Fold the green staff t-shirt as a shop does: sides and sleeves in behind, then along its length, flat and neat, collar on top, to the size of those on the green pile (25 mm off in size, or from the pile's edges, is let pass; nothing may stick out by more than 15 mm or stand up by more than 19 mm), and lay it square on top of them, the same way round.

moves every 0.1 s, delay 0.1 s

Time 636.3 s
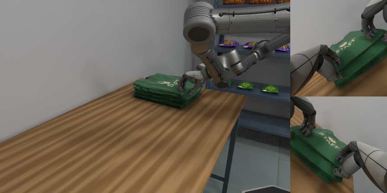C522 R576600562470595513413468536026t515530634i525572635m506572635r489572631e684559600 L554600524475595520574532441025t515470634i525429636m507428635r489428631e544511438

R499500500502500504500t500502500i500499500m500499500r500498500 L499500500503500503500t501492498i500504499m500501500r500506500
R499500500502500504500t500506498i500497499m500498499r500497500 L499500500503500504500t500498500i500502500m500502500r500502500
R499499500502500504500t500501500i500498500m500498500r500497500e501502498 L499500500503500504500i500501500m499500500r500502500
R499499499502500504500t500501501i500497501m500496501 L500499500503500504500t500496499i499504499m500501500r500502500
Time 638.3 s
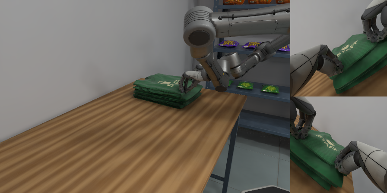C522 R573599563462591516416459535000t518549631i524559634m506558634r489557632e685561598 L551599526468591526571541443000t517457635i525447635m506446636r489448632e544514438

Rt500509496m500498499r500498500 Lt501488496i498506498m500504498
Rt500509496i499492497 Lt502481493i497510496m500506497
Rt500509497 Lt503478492i497511496m499507497
Rt500509497 Lt502479492
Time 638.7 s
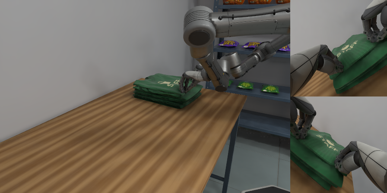C522 R573599563462591516416459535000t519549632i525559635m506557633r489556632e685561598 L551599526468591526571541443000t518455635i525446636m507448635r489449632e544514438

Rt500509497i498492497 Lt502480492
R500498499t500509496m500498500r500499500 Lt502480492
R501496499t500509496 L501497499t502480492
R501493499500499500500t500509496 L501493498500501500500t502480492
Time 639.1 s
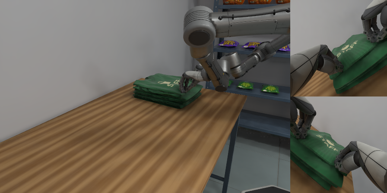C522 R573599563462591516416459535000t519549632i525559635m506557633r489555632e685561598 L551599526468591526571541443000t518454635i524446636m506450635r489449632e544514438

R502489500t500505498i499494498m499500500r500501500 L501489498500502501500t501485494i499508497m500500499r500498500
R502486500501498501500t499498501i499498499m500502501r500504500 L501486497501502501500t501492497i499505498m500499500
R503486501501497502500t498489502i500505500m500508501r500508500 L500487496501502501500t500501499i500495501m501493501r500494500e499489496
R503489502501497502500t498492502i500502500m501504501r500505500e504490507 L499489496501503502500t500499500i500498501m501497501r500498500
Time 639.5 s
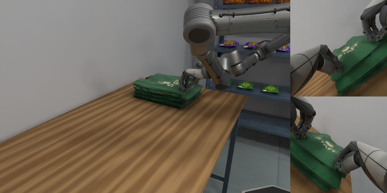C522 R574595563461591516416458534000t518548632i525559635m506557634r489556632e686559599 L552595525468591527570542442000t518454635i525447635m506449634r489447632e544511437

R503492504501496502500t498491502i500505501m500505501r500506500 L497492495502504502500t500501499i500496500m501494501r500496500
R503494506501496503500t499496501i500502501m500502501r500503500 L494494493502504502500t500499499i501496501m500499500r500499500
R502492510501496504500t499494500i500505500m500505500r500506500 L492493493503504503500t500503500i500496500m500496500r500496500
R503495511501496504500t500500499i500500499m500500499r500500499 L491495491503504503500t500501500i500500499m500499500r500499500
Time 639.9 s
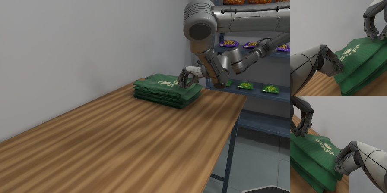C522 R574592565458589515415455529009t516538635i525563636m506563635r489564632e689555602 L550592524467589530566545439000t517456634i525443636m507444635r489443631e543508433

R503496512501496504500t500497500i500502500m500502500r500503500 L491496491503504503500t499504500i500497499m500496500r500496500
R503497512501496504500t500499500r500501500 L490496491503504503500t500501500i500499500m500499500r500499500
R503497513501496505500t499495500i500505500m500505500r500505500 L491498491503504503500t499504500i500496500m500496500r500496500
R503498512501496505500t500499500i500501500m500501500r500501500 L490499491504504503500t500501500i500499500m500498500r500499500
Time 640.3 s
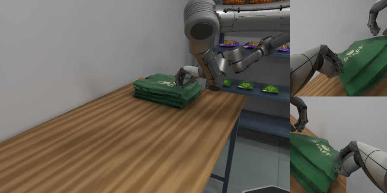C522 R575590570452587514417450523014t516535634i525566635m506566635r489567631e695553604 L546590521465587536560550437002t517459634i525440636m507440635r489440631e542508426

R502499510501496505500t499497500i500503500m500503500r500503500 L492500493504504503500t499504500i500496500m500495500r500495500
R502501508501496505500t500499500r500501500 L493500494504504503500t500501500i500499500m500499500r500499500
R501503509501496507500t499495500i500505500m500505500r500505500 L493502494505504504500t499504500i500496500m500496500r500496500e501514484
R502505509501496507500t500499500i500501500m500501500r500501500e513512494 L493505494506504504500t500501500i500499500m500499500r500499500e502518482
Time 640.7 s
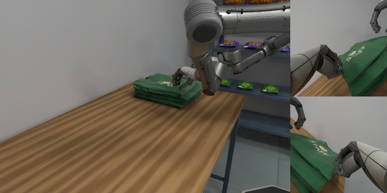C522 R576590574445583512419444517021t516532634i525569635m506569635r489570631e702553604 L542590518463583542554556437009t516462635i525437635m507436635r489436631e542509419

R501507507501497506500t499497500i500503500m500503500r500503500e511515493 L494507495506504504500t499504500i500496500m500496500r500496500
R500509505501497505500t500499500i500501500m500501500r500501500e509518491 L495509496504503503500t500501500i500499500m500499500r500499500
R499509504501498504500t499495500i500504500m500504500r500504500e505516490 L495509498503502502500t499504500i500496500m500496500r500496500
R499512502t500499500i500501500m500501500r500501500e501514491 L497512500t500501500i500499500m500499500r500499500
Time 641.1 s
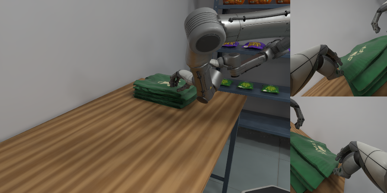C522 R575592578438578510423437512027t515529634i525572635m506573635r489573631e707559601 L539592517461578550547563439015t516465635i525434635m507433635r489433631e542515414

R498513500t499496500i500503500m500503500r500503500e498513492 L499513501t499504500i500496500m500497500r500496500
R498513499t499494500i500506500m500506500r500506500e497513492 L500513502t499506500i500494500m500494500r500494500
R498511499t499491500i500509500m500509500r500509500e498511493 L500512502t499509500i500491500m500491500r500491500e502513503
R499508499t499492500i500508500m500508500r500508500e497508494 L500508501t498510499i500489500m500489500r500490500e502513499
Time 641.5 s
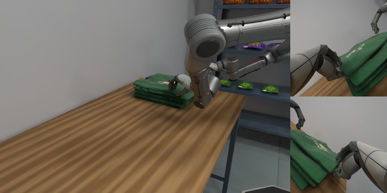C522 R574598578437577510424436511036t514525634i525577635m506577635r489577631e708564598 L538598518461577551546564439023t515469635i525430635m507430635r489429631e543520415

R500504498e498505496 L501503500t498511499i500489500m500489500r500489500e501509498
Re498502499
L501499500
hold
